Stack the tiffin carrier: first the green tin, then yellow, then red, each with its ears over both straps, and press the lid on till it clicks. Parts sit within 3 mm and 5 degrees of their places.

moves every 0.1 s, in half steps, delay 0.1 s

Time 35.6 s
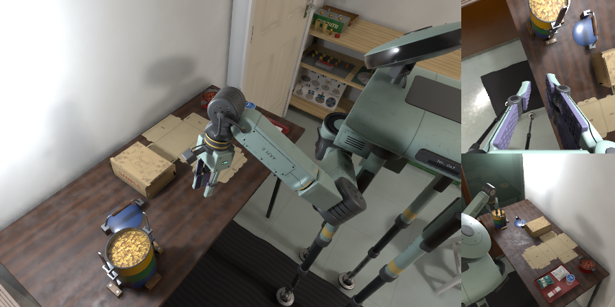C546 R497653374483598487443501582024e580643359

B496481499
B497488500
B498495500
hold
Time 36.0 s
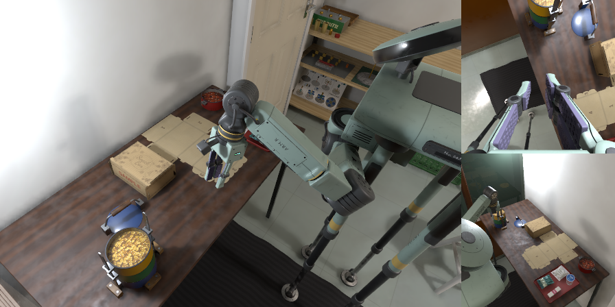C546 R504653381483598487443501582024e586643365

hold
hold
hold
R500500500
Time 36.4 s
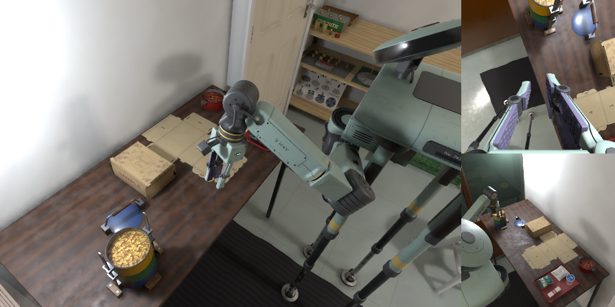C546 R504653380483598488443501582024e586643365

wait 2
R500502511e504494501
R499506525499500502500e507486503
R497512548e509480505
R498518566499502504500e500486506
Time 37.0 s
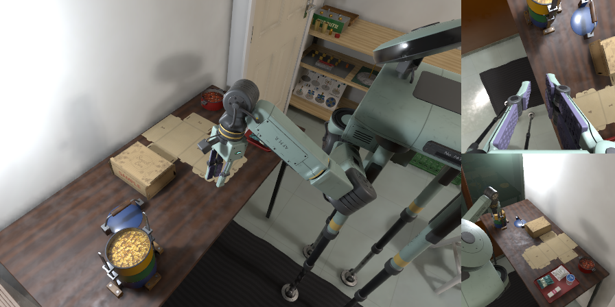C546 R504654382483598487443501582024e587641365

R498522585496502505500
R495524597496502505500
R494524605498502506500
R496524601498502506500
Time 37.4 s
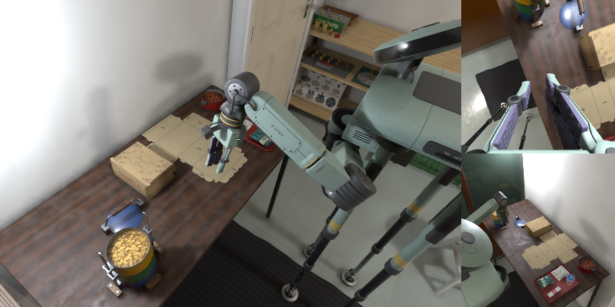C546 R503658400479597485444501583024e585639367

R498526602498502506500e452504518
R495526603498502506500e447506522
R494526600498502506500
R496524601498502506500e442498534
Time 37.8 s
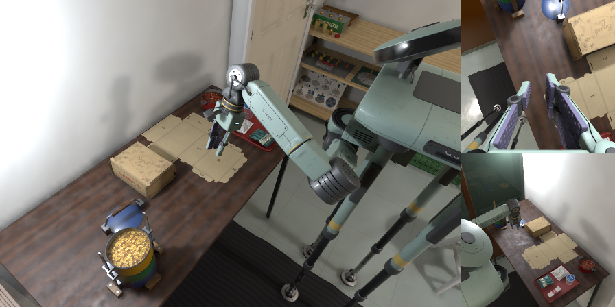C546 R503663419476595483445501583024e576639371

R496522599499502504500e438500539
R495526603499502504500e431504546
R495526603498502506500e433502552
R496524601498502506500
